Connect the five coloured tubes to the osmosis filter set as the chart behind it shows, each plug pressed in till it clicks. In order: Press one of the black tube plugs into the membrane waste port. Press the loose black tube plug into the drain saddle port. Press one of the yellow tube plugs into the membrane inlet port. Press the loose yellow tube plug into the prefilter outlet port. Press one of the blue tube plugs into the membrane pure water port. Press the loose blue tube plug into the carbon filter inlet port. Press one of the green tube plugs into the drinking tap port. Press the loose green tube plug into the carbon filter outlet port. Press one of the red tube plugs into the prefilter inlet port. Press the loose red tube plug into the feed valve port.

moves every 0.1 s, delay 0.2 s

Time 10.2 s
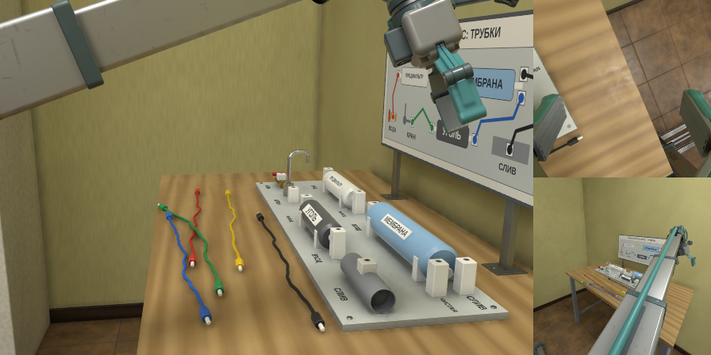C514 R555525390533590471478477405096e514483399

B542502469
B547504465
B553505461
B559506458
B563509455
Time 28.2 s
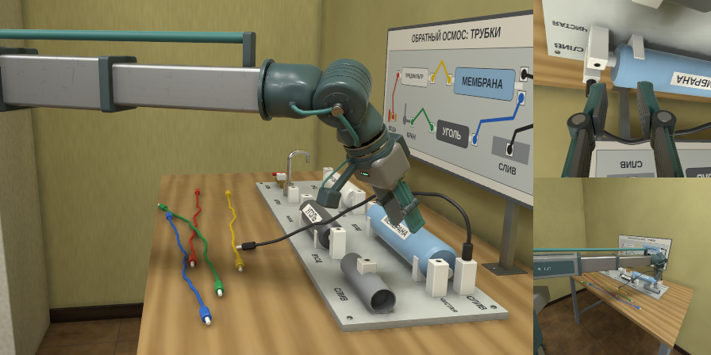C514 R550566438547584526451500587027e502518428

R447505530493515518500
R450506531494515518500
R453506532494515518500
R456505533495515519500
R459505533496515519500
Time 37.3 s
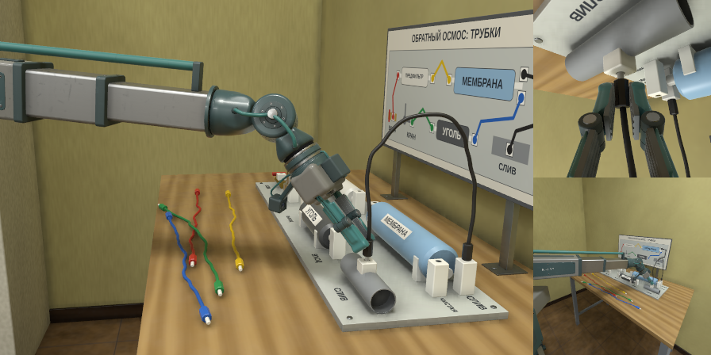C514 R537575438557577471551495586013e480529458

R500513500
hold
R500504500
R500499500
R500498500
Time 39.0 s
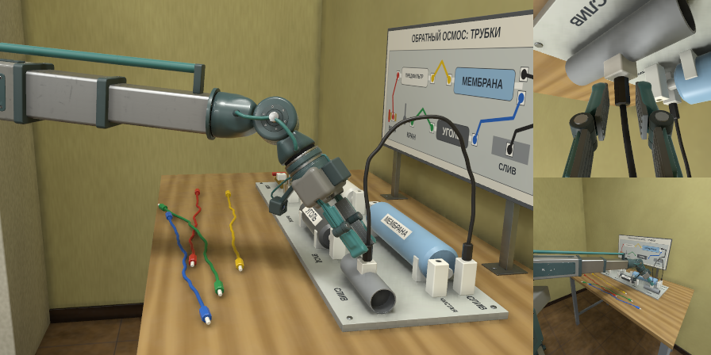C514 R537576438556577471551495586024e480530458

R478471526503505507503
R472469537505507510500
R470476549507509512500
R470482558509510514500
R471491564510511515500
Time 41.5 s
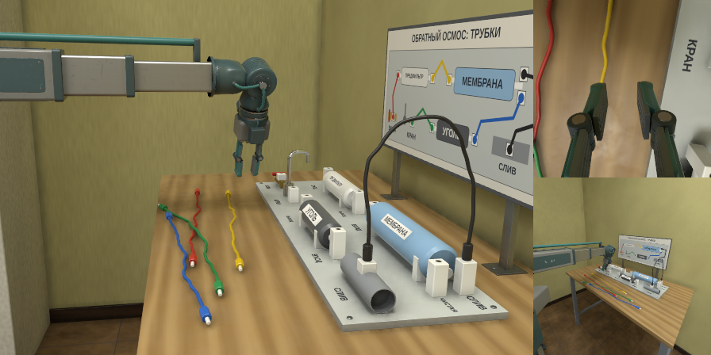C514 R488572552488593535595500533027e471518525

R478519558518512504500
R482522548517511503500
R486523537515510502500
R491518522511507501500
R496510511
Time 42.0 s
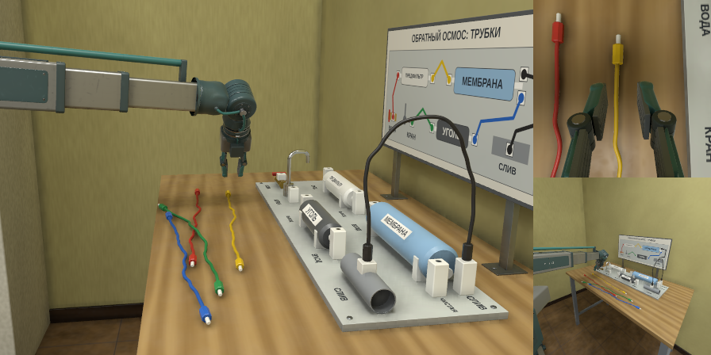C514 R479579577490581558599500516027e461530535

hold
hold
hold
R499510507501500500500
R498519513
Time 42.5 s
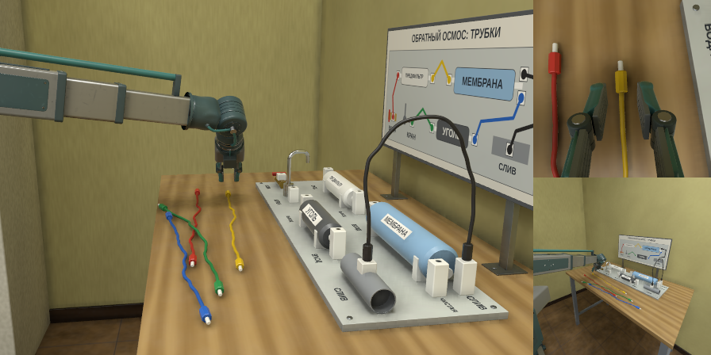C514 R476583583493575566599500510027e457537535

R497527516502499501500
R498527514
R499523509
R499519505
R499512502
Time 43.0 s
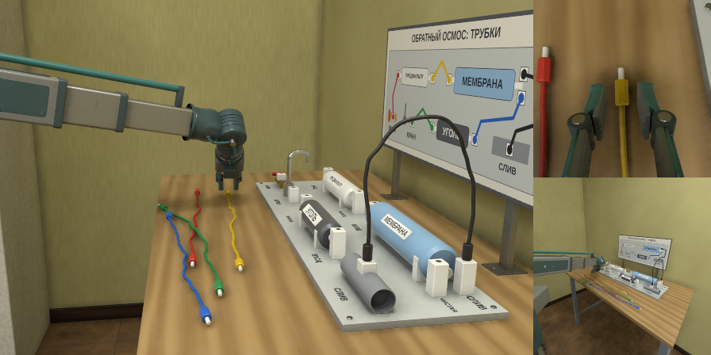C514 R476592588492573567599500511027e458545539

hold
R500502500
R500501500500500500473
hold
hold
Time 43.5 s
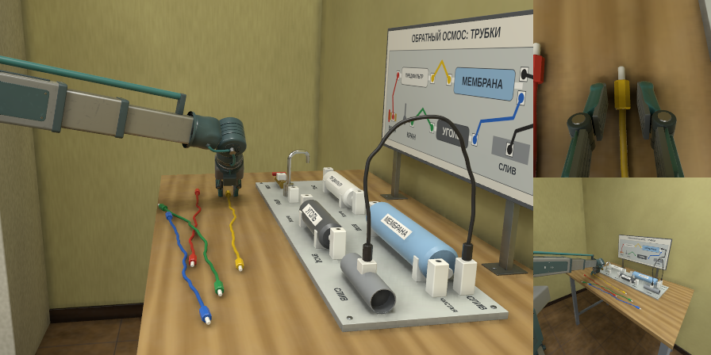C514 R475595588492573567599500511027e457547540

R500500500
hold
hold
hold
hold
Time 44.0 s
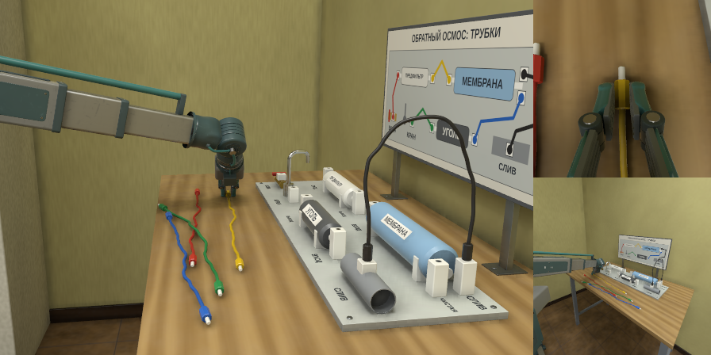C514 R475595588492573567599500511013e457548540

R503487498495498499500
R508474496490495498500
R515465493484493497500
R521465490481491497500
R526470487479491496500
R530475485478490495500
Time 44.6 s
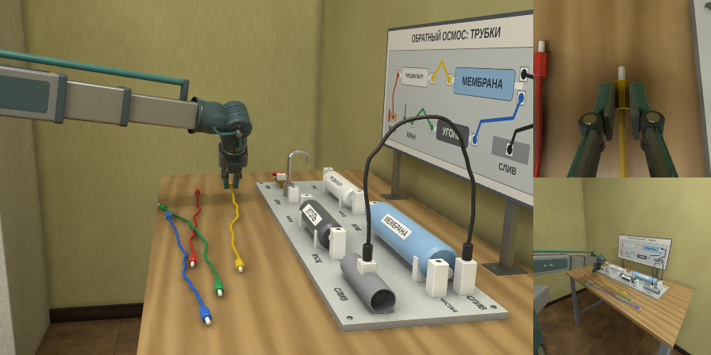C514 R479586586490582556598500518013e462536544

R533479483477490494500
R535482481477490494500
R538484479478489493500
R540486477478489492500
R544487474479488492500
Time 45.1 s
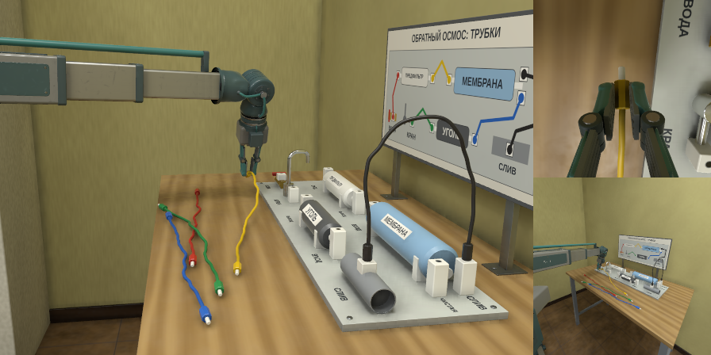C514 R492577579491596527595500531013e475522553

R546489472479488491500
R550490468480487491500
R552491466481486490500
R554492462482485489500
R555493460482485489500
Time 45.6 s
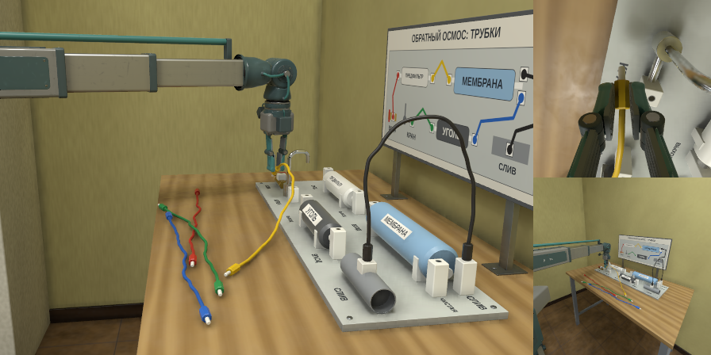C514 R509573569500600501589500546013e485516557

R555494457483485488500
R555494455483485487500
R553494452484485487500
R551494451485485486500
R547494449485485485500
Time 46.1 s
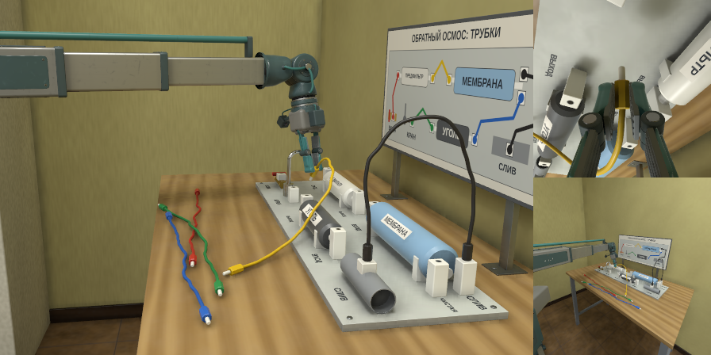C514 R531570552517596479577500563013e497515555

R544495448485485484500
R539496449486485483500
R536498451487486483500
R529502457488487484500
R522507465490489485500
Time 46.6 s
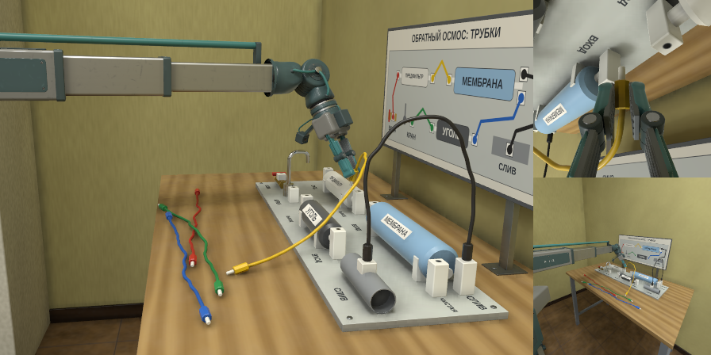C514 R549568532541585467563500578013e502519544

R514513475492491488500
R508515485494494491500
R504512492497496494500
hold
hold
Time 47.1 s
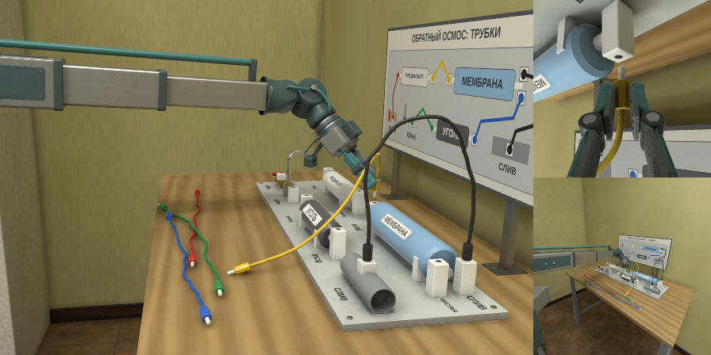C514 R557572520559572464552500585013e499528534

hold
hold
R499502500498500500500
R498504500497500500500
R498506500
R498508500
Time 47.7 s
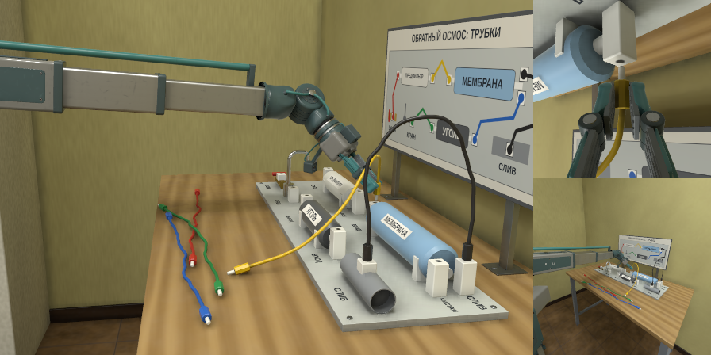C514 R557573520561570463551501586013e498531533

R499509500
R500509500
R500510500
R500512500
R500512499
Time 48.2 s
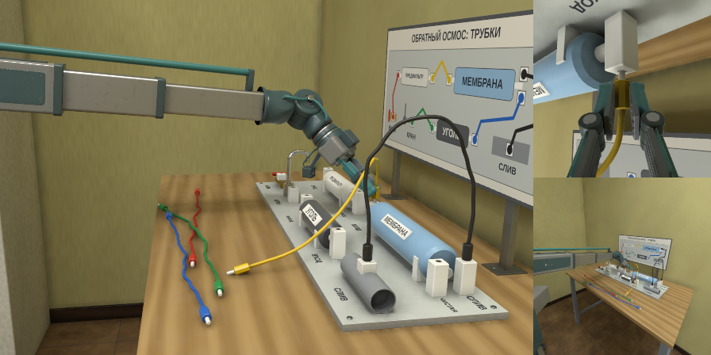C514 R557576520562569462551501586013e497534534

R500513499
R500513499
hold
R500504499
R500500499
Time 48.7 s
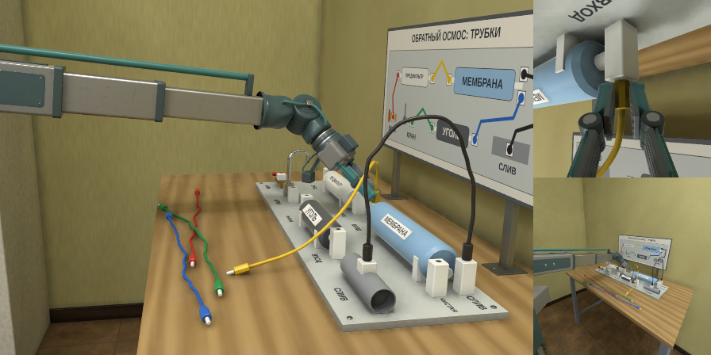C514 R556577520563568462551501586013e497536534

R500499499
hold
hold
R500499499500500501511
hold
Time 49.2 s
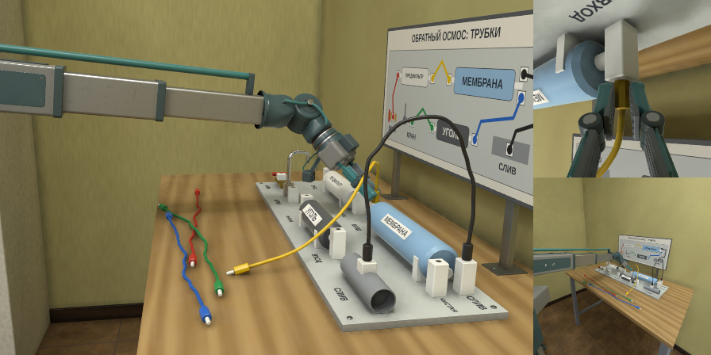C514 R556577520562569462551501586013e497535534

hold
hold
hold
hold
R492488503501499502500
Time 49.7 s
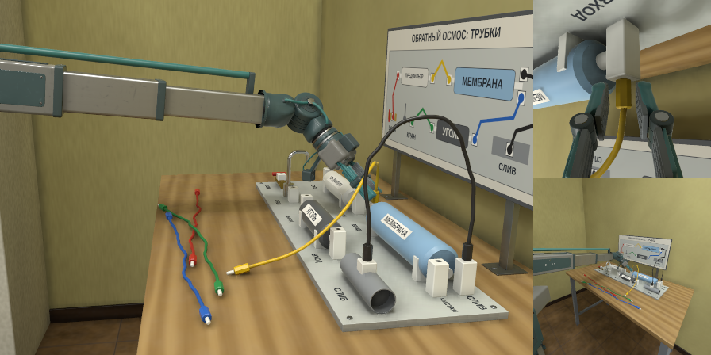C514 R556577519561569462551502586024e498535533

R482478505502498504500
R469469501505495508503
R460469492507492512500
R458477479509490516500
R459487470510488519500
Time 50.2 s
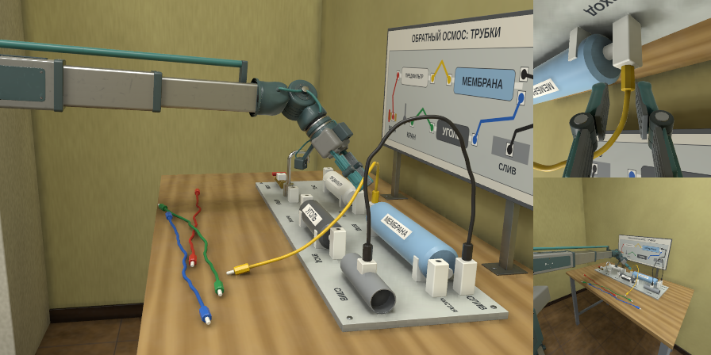C514 R550571520559574466548502588026e494529533

R461497463510487521500
R463503460509487521500
R465505458508487522500
R465506457507487522500
R466506457506487522500
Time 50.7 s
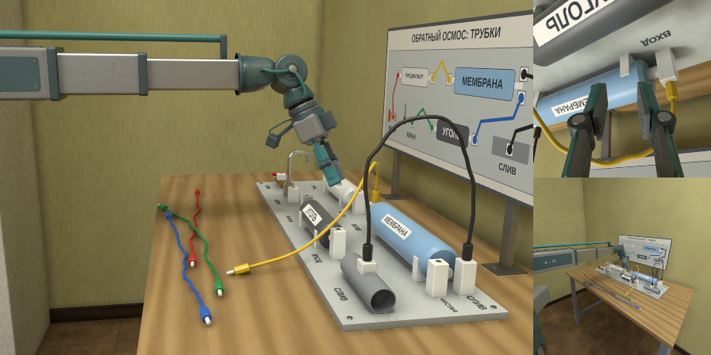C514 R533567506538591487531501595027e486515509

R465507456506488522500
R466507457505488522500
R466507457504488523500
R466508457502487523500
R466509457501487523500
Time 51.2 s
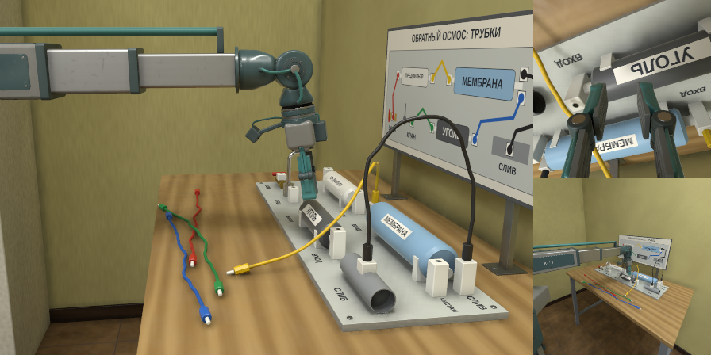C514 R519570488510599499513500599027e488513488

R466511457501487523500
R466513458500487523500
R467516459499487523500
R469519461498488523500
R474523467497489521500
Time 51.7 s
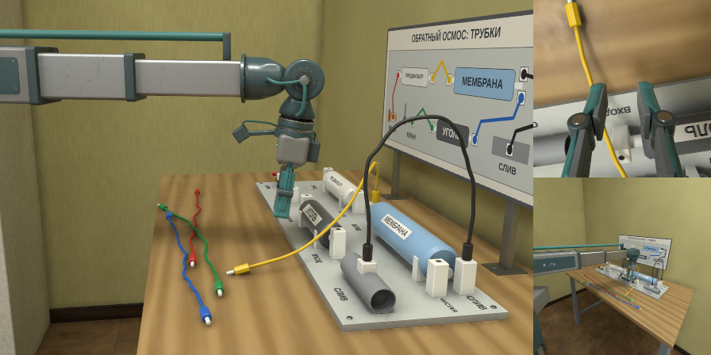C514 R506573473482598500497500600027e491516475

R480525475497490519500
R488520485
R494511493498496507500
hold
hold
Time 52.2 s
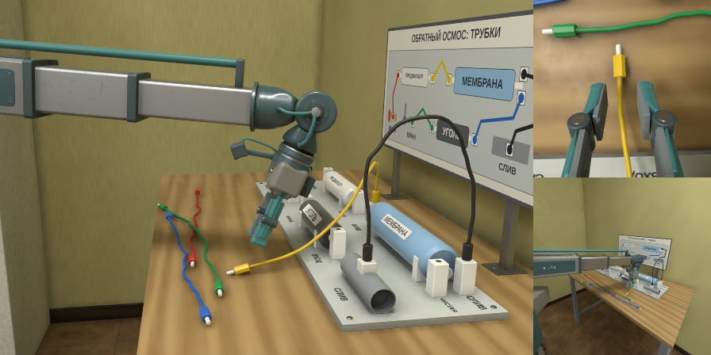C514 R498582462459591493483500599027e496528468

R500500500500500500500
hold
R497505499
R490514497500500501500
R486522496500500502500
R485526497
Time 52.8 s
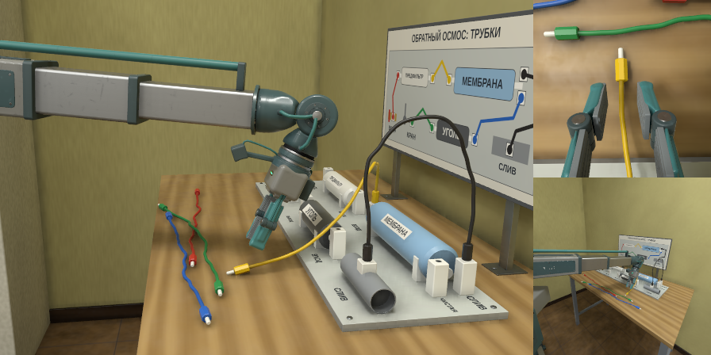C514 R497582462457590492482500598027e496529468

R489524498500500502500
R493520499
R497515499
hold
R500504500
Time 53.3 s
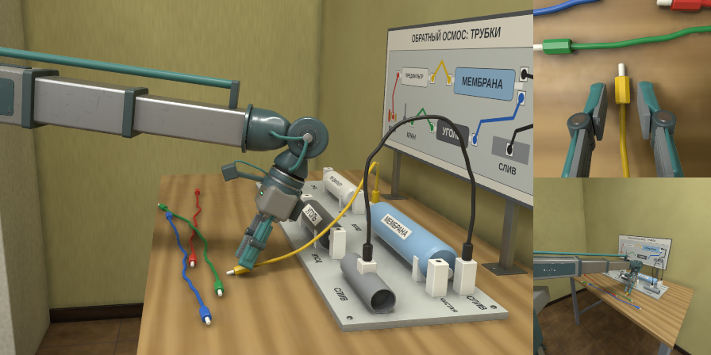C514 R492592460455589492482499598027e493539467

hold
R500500500500500500473
hold
R500500500
hold
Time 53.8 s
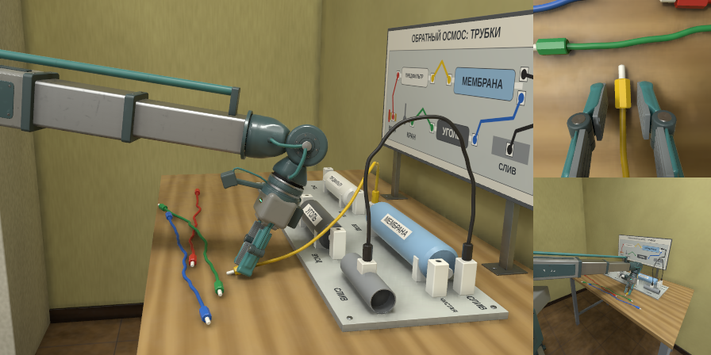C514 R492594460455589492482499598027e493539467

hold
hold
hold
hold
R502487504500499497500
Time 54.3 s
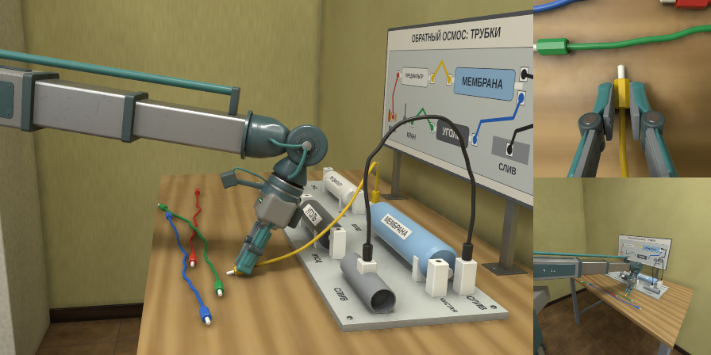C514 R492594460455589492482500598013e493539467

R506475509501498493500
R514464520502497488500
R522461530503496484500
R531464541504495480500
R535468548505495479500
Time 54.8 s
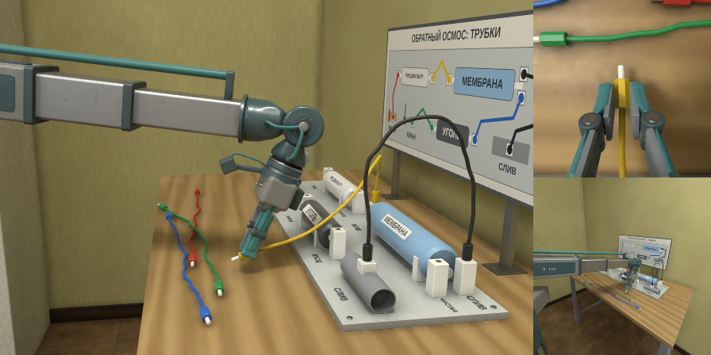C514 R495586464463592493480500598013e491533469

R538472552506494478500
R540474554507494478500
R541476555507494477500
R541477556507494477500
R541478555507494477500
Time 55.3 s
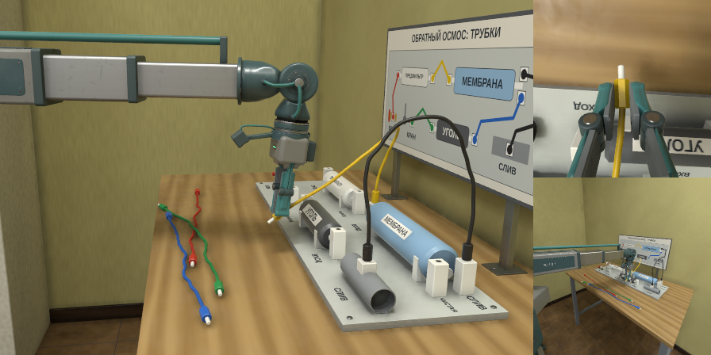C514 R509574483491600497472500596013e489518483

R541479556508494477500
R541481556509494477500
R541483556509494477500
R542487556509494478500
R542491555509494478500
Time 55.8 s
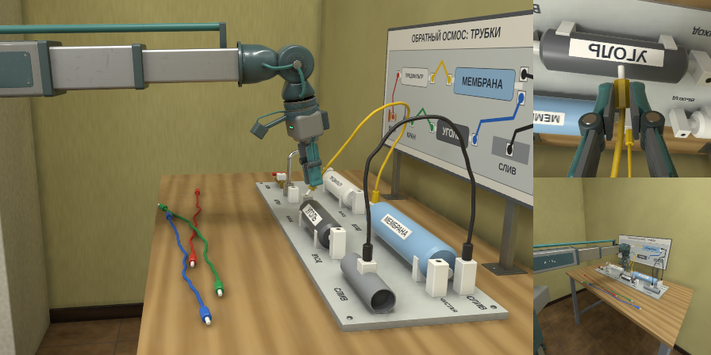C514 R527564508525596510464500593013e488510500

R542497555510494478500
R541502554510494478500
R538508551510494479500
R535513545510495481500
R528518537509495483500
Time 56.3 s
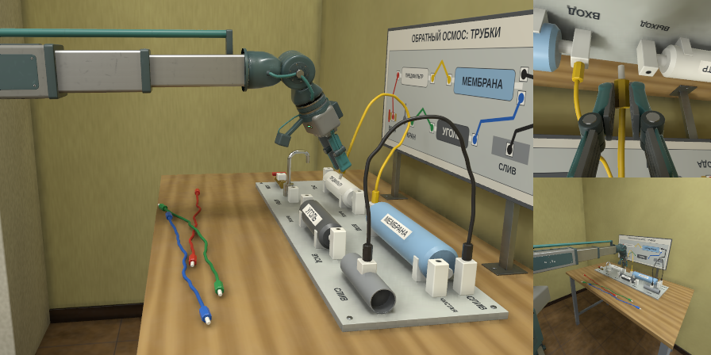C514 R542563528548585523457500590013e490514509

R522521528508496486500
R514522518506497489500
R509521510504498492500
R504515505
hold
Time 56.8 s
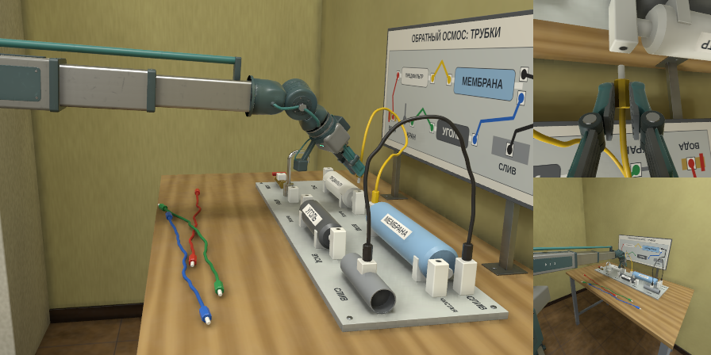C514 R553571541563569535452500587013e492529516

hold
hold
hold
hold
hold
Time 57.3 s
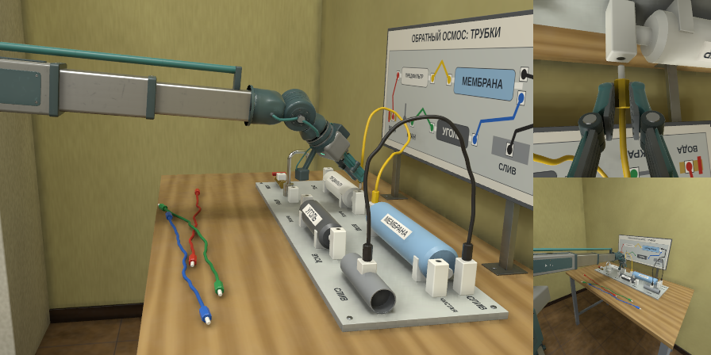C514 R553572542564567536451500587013e492532516

hold
R499502499
R498504499501500499500
R498507499
R499508499
R499509499
R500509499
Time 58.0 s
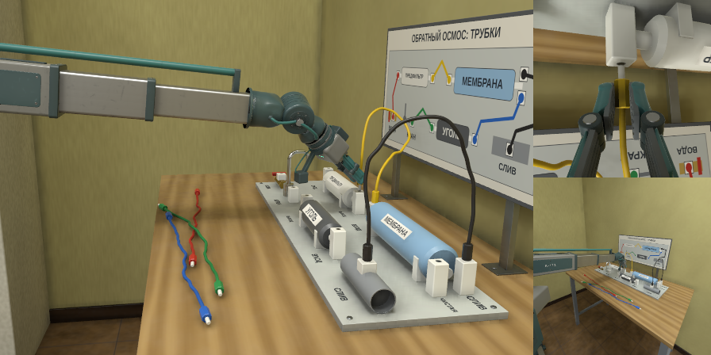C514 R553574542565567536451500587013e491533516

R500510500
R500512500
R500512500
R500513500
R500513500
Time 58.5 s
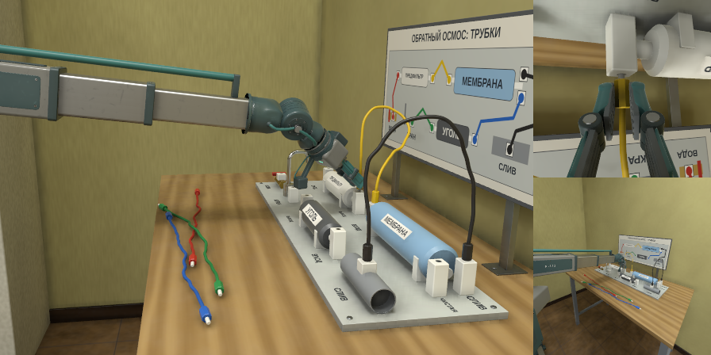C514 R552576542566566537451500587013e491536515

hold
R500504500
R500500500
R500498500
hold
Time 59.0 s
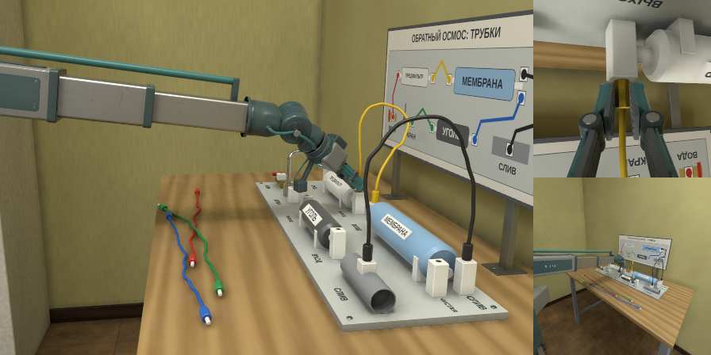C514 R552578542566565537451500587013e490538515

hold
hold
hold
hold
hold
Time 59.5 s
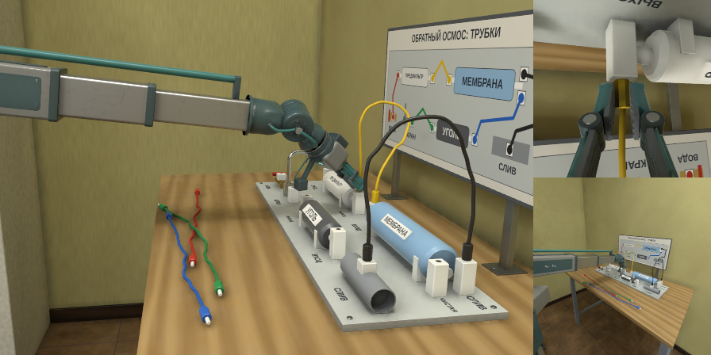C514 R552577542565567537451500587013e491536516

hold
R500499500500500500511
hold
hold
hold
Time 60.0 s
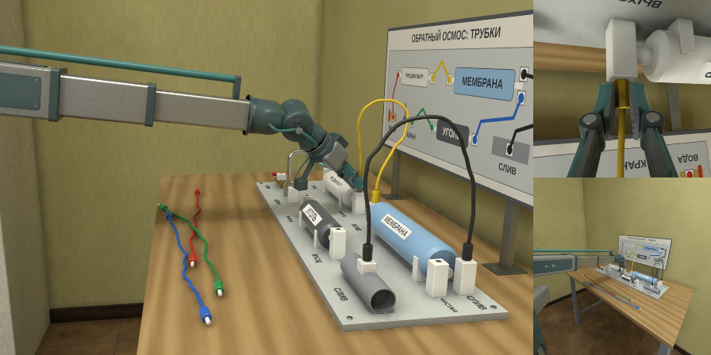C514 R553577542565567536451500587014e491536516

hold
hold
hold
hold
hold
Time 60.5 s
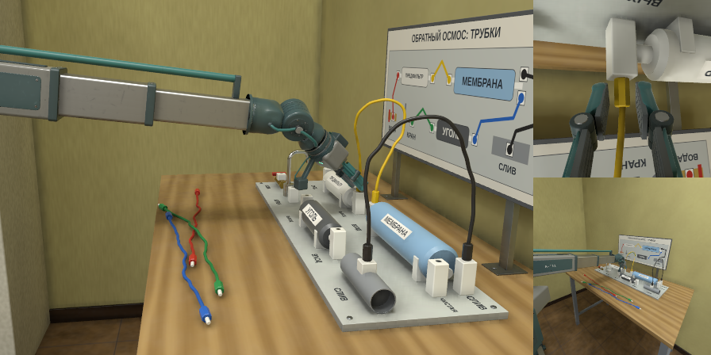C514 R552577542565567536451500587024e491536516

hold
hold
hold
hold
hold
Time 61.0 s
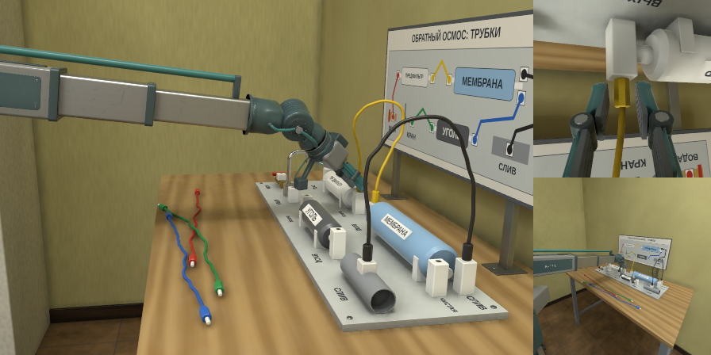C514 R552577542565567536451500587024e491536516

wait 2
R492490494499498502503
R484481487498496504500
R474473476495493507500
R467472467493490510500
R464477459491487513500
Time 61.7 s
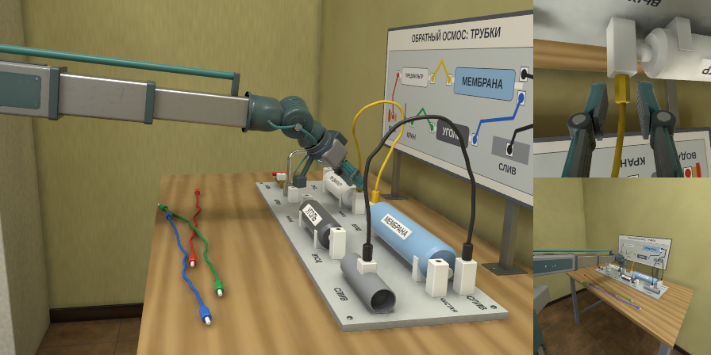C514 R551575540563568537450500586027e490534514

R464484454490485514500
R466491451489484515500
R468497450487483515500
R469501450486483514500
R470503450486483514500
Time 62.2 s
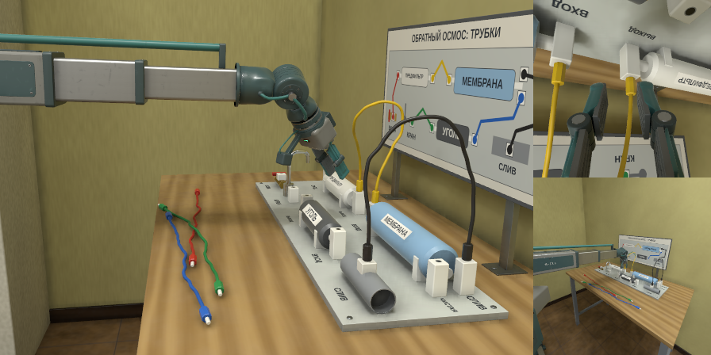C514 R536566522542583537434500575027e487518497

R470504450485484513500
R471504450485484513500
R471505451484484512500
R471505451483484511500
R470505451483484510500
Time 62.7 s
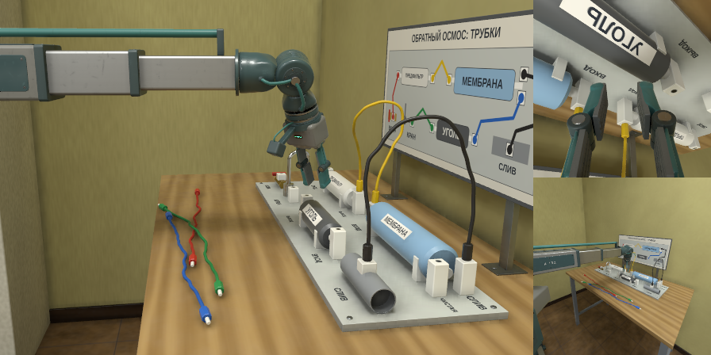C514 R525567505521594528420500560027e487514488

R470504451482484509500
R470504450482484509500
R470505451482484508500
R470505451481484507500
R470506451481484506500
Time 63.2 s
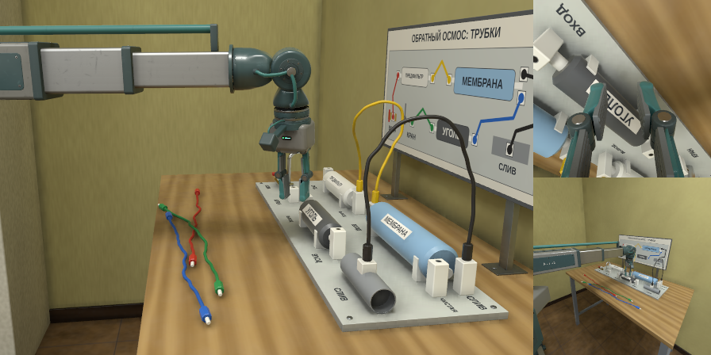C514 R513569485504600508409500541027e485513480

R470506451481484505500
R470506451481484505500
R470507451480483504500
R470507452480484503500
R469508452480484502500
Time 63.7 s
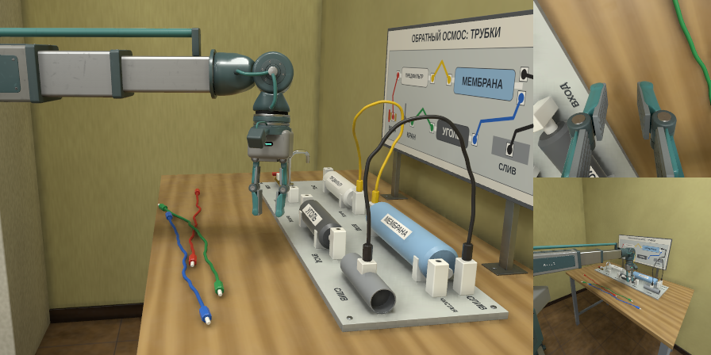C514 R501571465497598483402500520027e477515476

R469509452480484500500
R469510452480484500500
R470512454481484499500
R472513456481484498500
R474516459481484497500
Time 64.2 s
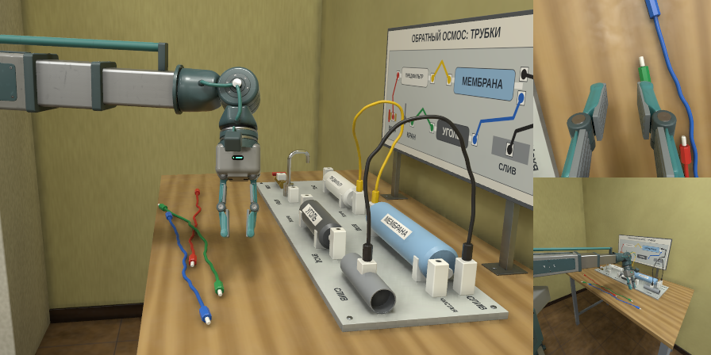C514 R487575444502589454400500495027e459524471

R478519466482485497500
R483520476485487497500
R490516486490491497500
hold
R499503498498498499500
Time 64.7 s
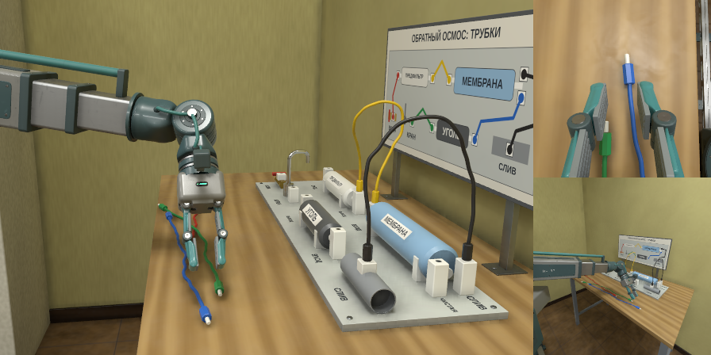C514 R478582429516575436403500474027e443536468

hold
hold
R501509493
R503518486499500500500
R504525484
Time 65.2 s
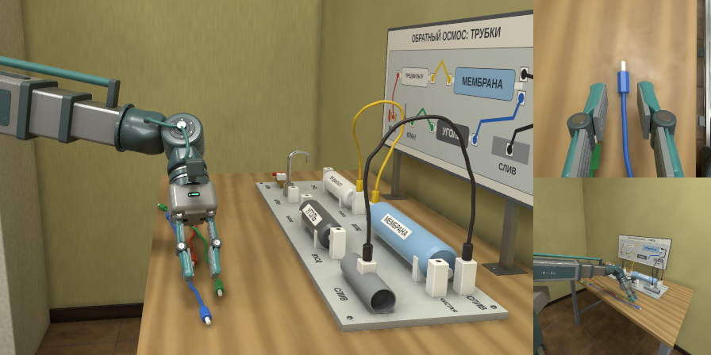C514 R477584428519573435404500472027e442537468

R504526486
R502523492
R501518495
R500512498
hold
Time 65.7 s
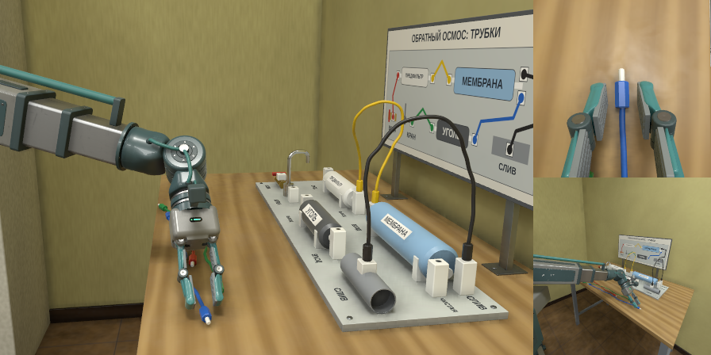C514 R478593423519572434404500472027e443546464

hold
R500500500500500500473
hold
hold
hold
hold
